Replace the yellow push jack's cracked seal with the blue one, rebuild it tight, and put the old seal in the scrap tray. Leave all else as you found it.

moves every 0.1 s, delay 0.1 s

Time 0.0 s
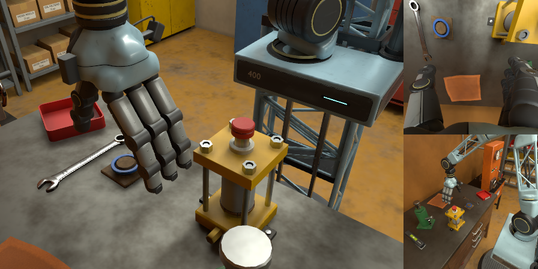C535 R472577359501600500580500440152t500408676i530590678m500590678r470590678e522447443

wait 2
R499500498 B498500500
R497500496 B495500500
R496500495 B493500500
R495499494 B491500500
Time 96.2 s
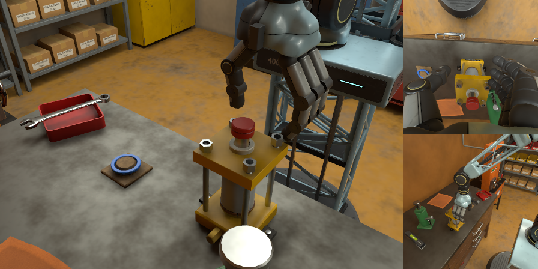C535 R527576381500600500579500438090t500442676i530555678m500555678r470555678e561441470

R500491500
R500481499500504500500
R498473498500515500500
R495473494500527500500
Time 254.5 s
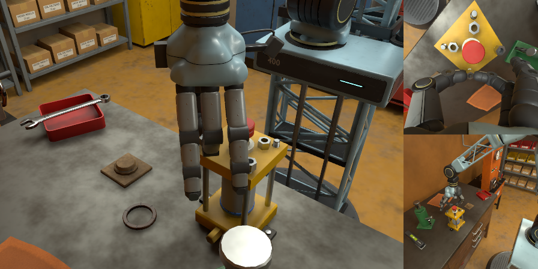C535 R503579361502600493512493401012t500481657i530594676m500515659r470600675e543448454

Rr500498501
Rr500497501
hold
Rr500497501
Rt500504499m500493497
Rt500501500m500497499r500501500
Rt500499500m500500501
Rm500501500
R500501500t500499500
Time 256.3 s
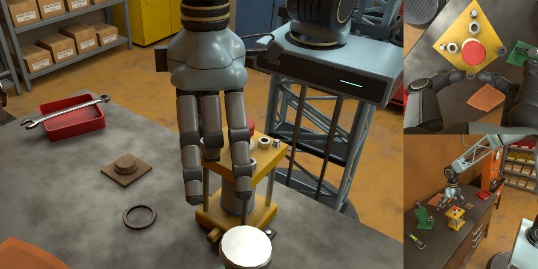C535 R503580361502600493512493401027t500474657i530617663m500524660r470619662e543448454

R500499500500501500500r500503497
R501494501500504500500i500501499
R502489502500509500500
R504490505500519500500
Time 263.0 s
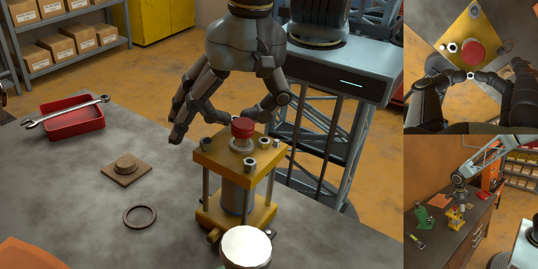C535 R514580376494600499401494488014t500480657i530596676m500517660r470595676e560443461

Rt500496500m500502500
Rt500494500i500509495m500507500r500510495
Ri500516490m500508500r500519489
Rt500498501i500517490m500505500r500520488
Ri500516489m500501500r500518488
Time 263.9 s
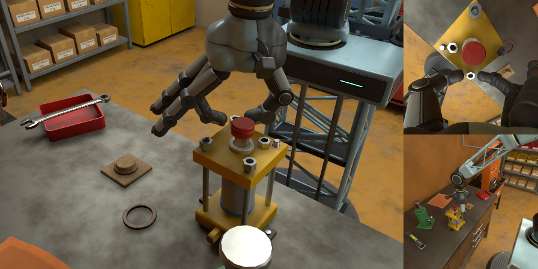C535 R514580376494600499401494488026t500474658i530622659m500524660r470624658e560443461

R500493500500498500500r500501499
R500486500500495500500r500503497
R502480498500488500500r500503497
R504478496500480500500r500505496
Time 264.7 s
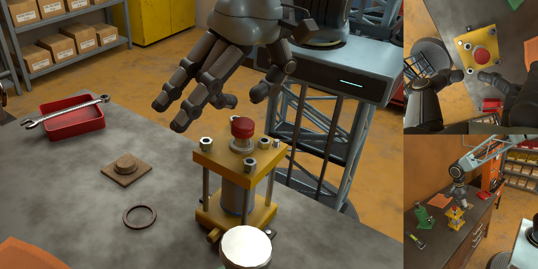C535 R517569373495600496418494443026t500474658i530624657m500524660r470624658e562441466

R510497487500460500500
R510501487500460500500
R509506488499461500500
R509510490499463500500
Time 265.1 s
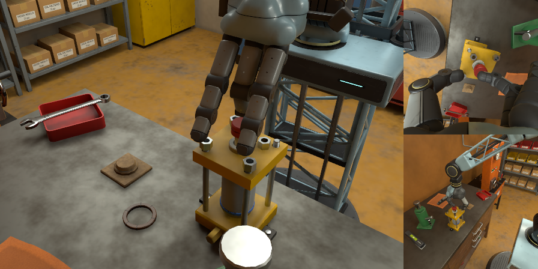C535 R521568367498600494462494408026t500474658i530624657m500524660r470623659e561442465

R507514492500468500500
R504515494500474500500
R503513496500482499500
R502509499500489499500
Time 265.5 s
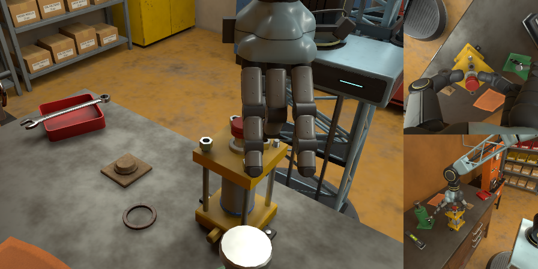C535 R524573364501600494504494400026t500474658i530624657m500524660r470623659e558443461

R500506500499495500500
R500503500499497500500
R500501500
hold
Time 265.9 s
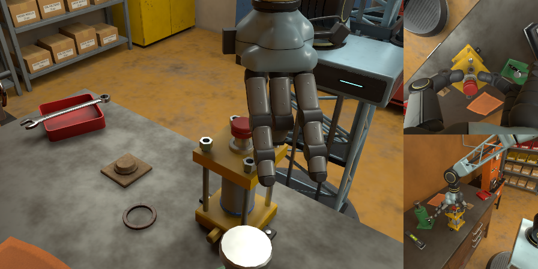C535 R524575364502600493512493401026t500474658i530624657m500524660r470623659e557444460

hold
hold
hold
R501506499500499500500
R501512498500497500500
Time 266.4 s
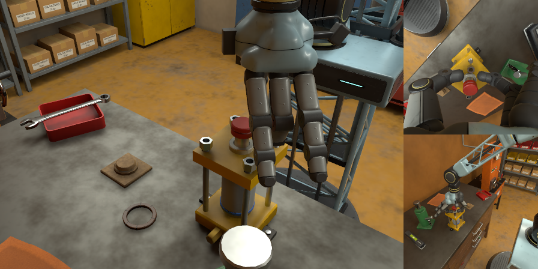C535 R524575364502600493512493401026t500474658i530624657m500524660r470623659e556444460

R501514498
R500511499
R500507500
R500504500
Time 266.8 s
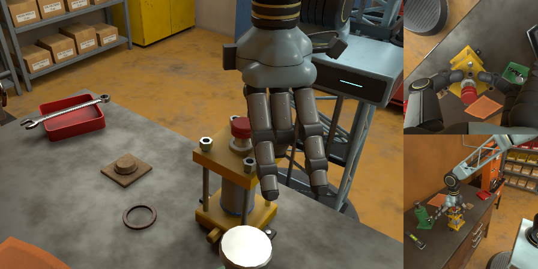C535 R525581363503600493515493401026t500474658i530624657m500524660r470623659e555445457

R500502500
hold
Rt500502500m500499500r500502498
Rt500505500m500495500
hold
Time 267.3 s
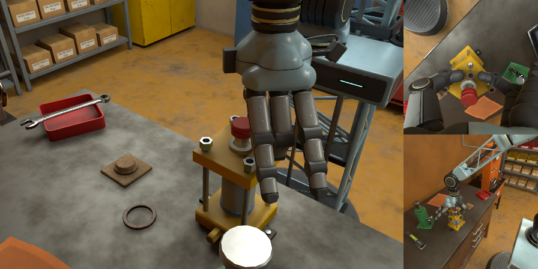C535 R525581363502600493515493401025t500475658i530624657m500523660r470622659e554445457

Rt500504500m500495500
Rt500503500m500495500
Rt500503500m500496500
Rt500499500m500500501
Rt500500498i500499501m500497498r500502498
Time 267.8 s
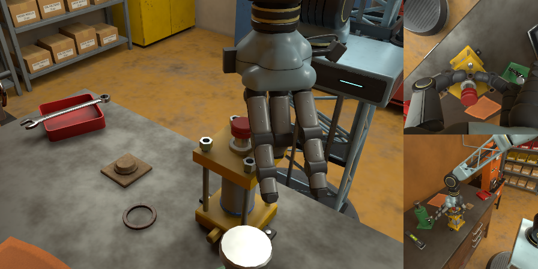C535 R525581363502600493515493401014t500480658i530624657m500517660r470622659e554445457

Rt500503497i500493506m500493496r500498502
Rt500505497m500491495r500494505
Ri500492506r500492507
Rt500506498i500492506m500492497r500492506
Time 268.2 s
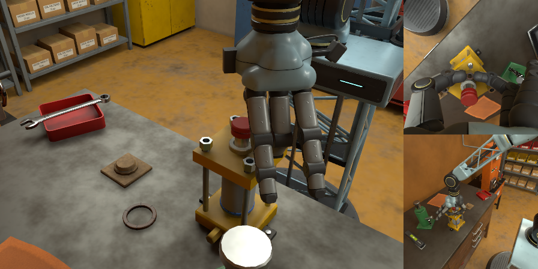C535 R525581363502600493515493401012t500480657i530619662m500515659r470617663e554445457

Ri500492506r500493505
Ri500492505r500494504
Ri500492505m500491496r500494504
R500497500i500492505
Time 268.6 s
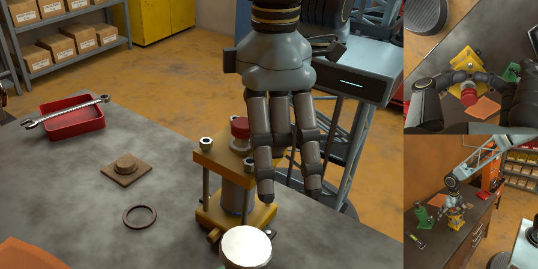C535 R525581363502600493515493401012t500481657i530609669m500516660r470609670e554445457

R500494500i500492505r500497502
R500493500i500492504r500498501
R501493500
R504494501
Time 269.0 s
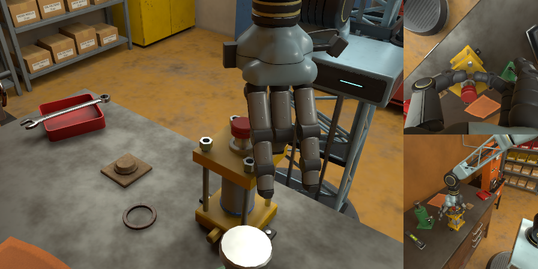C535 R525579363502600493515493401012t500480657i530599675m500515660r470605672e555444458

R508495502500502500500i500496501r500498501
R511498502
R511501502500502500500i500498501r500497501
R508504501
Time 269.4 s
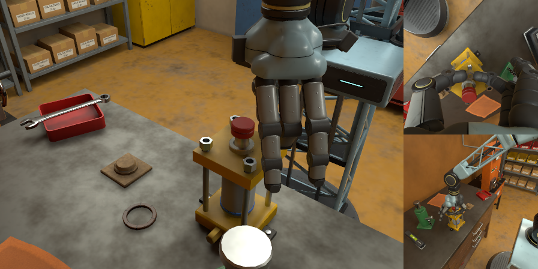C535 R528578364502600493513493401012t500480657i530594676m500515660r470603673e557444459

R503505501r500497501
R500505500r500495502
R500504500
Rm500490495r500496502
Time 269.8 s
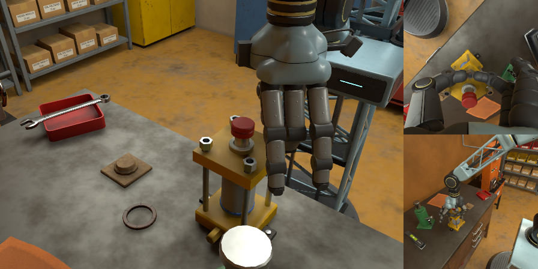C535 R529580364502600493512493401012t500481657i530595676m500515660r470598675e557444459

R500501501
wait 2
Rt500503500m500495498
Rt500500501m500499500
Rt500499500m500501500
hold
Rt500498499m500500499
Rt500498500m500501500
Rt500494500i500502499m500505500r500502499
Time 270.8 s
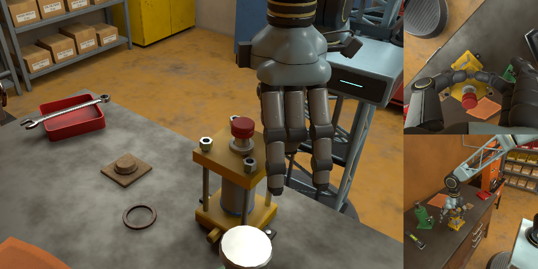C535 R529580364502600493512493401015t500479657i530595676m500518660r470595676e557444459

Ri500515492m500507500r500516491
Rt500496501i500520489r500517491
Ri500520488m500502500r500516490
Ri500515489r500515489
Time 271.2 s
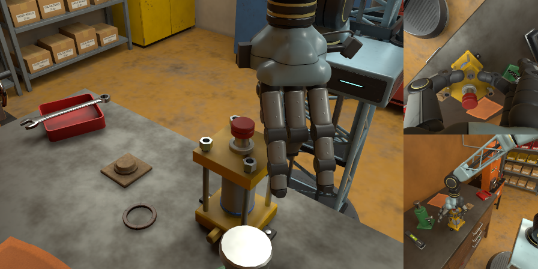C535 R529580364502600493512493401027t500475657i530610668m500524660r470610669e557444459

Ri500510492r500512490
Ri500507494r500509493
Rr500505496
R500496500
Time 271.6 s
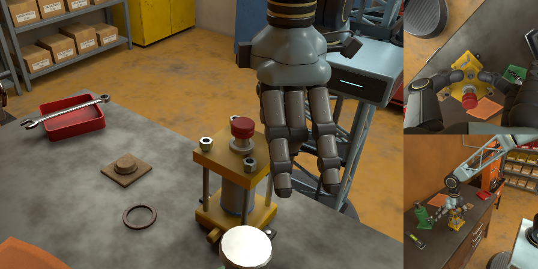C535 R529580364502600493512493401027t500474658i530623658m500524660r470624658e557444459

R500489500i500501499
R502480500
R505474501
R506474501
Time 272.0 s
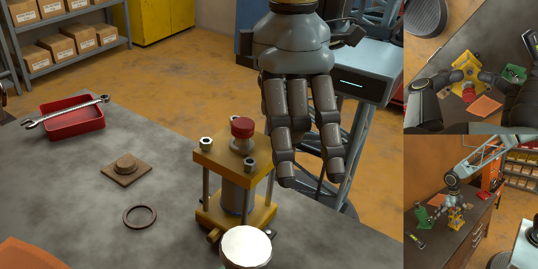C535 R530574364502600493512493401027t500474658i530624657m500524660r470625657e558443461

R505479500
R503486500
R502492500
hold
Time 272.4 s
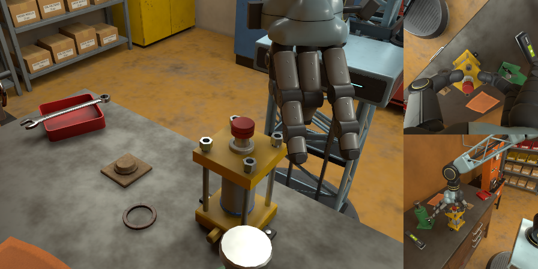C535 R532567364502600493512493401027t500474658i530624657m500524660r470625657e562442465

hold
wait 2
R500499500
hold
hold
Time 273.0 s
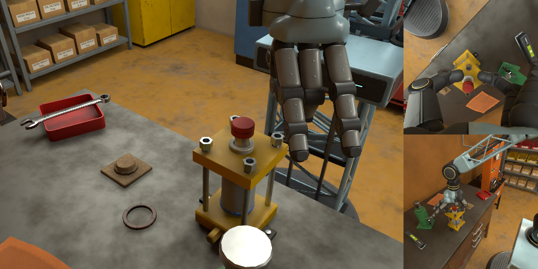C535 R532566364502600493512493401027t500474658i530624657m500524660r470625657e562441466

hold
Rt500498503i500499501m500502503r500498501
Rt500484514i500491508m500516513r500490508
Rt500463521i500479515m500540520r500483513
Rt500448516i500471518m500551515r500477514
Rt500450505i500475513m500544505r500484509
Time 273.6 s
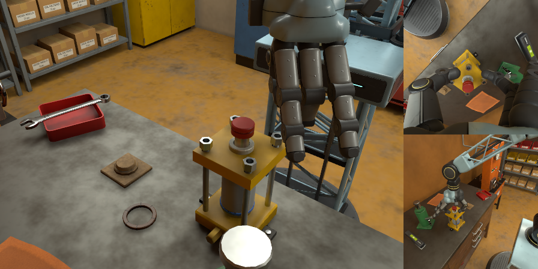C535 R532566364502600493512493401059t500459671i530616664m500541674r470612668e562441466

Ri500485507
Rt500482497m500515498r500500499
Rt500493498m500508498r500504497
Rr500505496
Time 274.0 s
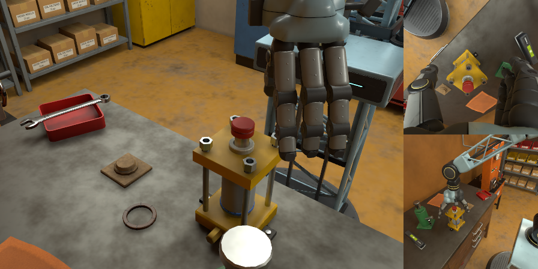C535 R532566364502600493512493401152t500410677i530591678m500586679r470590680e562441466

R499500500500503500500t500503499i500496500m500496499r500498497
R498500499501509500500t500506499i500493500m500492500r500494497
R496501497501517500500t500509499i500491500m500490500r500491497
R493501494501524500500t500510500i500490500m500490500r500494498
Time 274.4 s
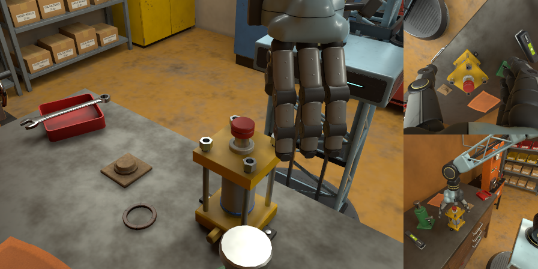C535 R531566364502600493507493400150t500412676i530586678m500585678r470585680e562442465

R489502492501531500500t500510500i500490500m500490500r500493499
R486503490501537500500t500508500i500490500m500490500r500491500
R483504488501540500500t500507500i500490500m500489500r500490500
R481503486501542499500t500506500i500489500m500489500r500490500
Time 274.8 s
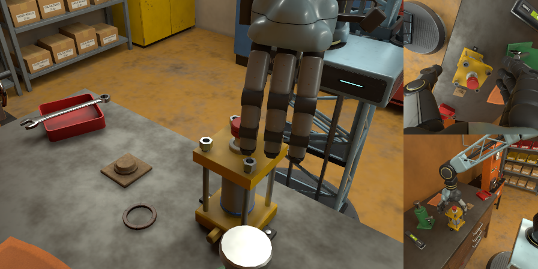C535 R527567361499600495465495406126t500423676i530573678m500572678r470575678e560443461

R480503486501542499500t500506500i500489500m500489500r500489500
R479503485501542499500t500507499i500489500m500495500r500489500
R479503485501542499500t500508499i500496500m500495500r500495500
R479504485501543499500t500509499i500496500m500496500r500495500
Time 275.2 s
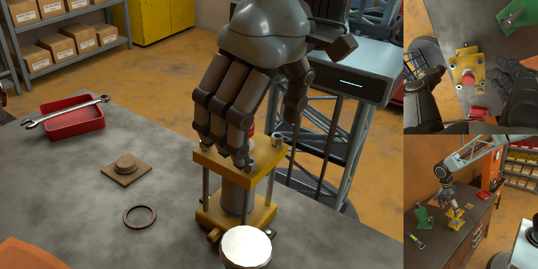C535 R519568355498600498418498442106t500430677i530560678m500560678r470562678e557446453

R479504485500543499500t500509500i500497500m500496500r500496500
R480504486500542499500t500502501
R481503487500541499500t500513501i500490500m500491500r500490500
R483503488500540499500t500500499i500499500m500499500r500499500
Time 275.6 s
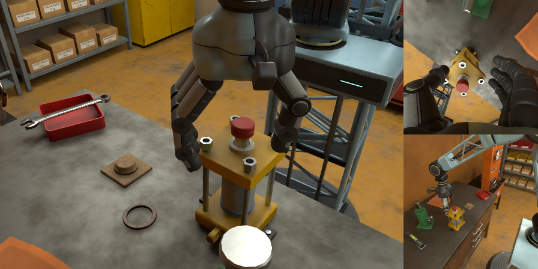C535 R511570349500600500400500499094t500439676i530556678m500556678r470557678e555450443

R486502491500535500500t500502499m500501500e495507487
R490501494500529500500
R493501496499522500500
R497501497499515500500
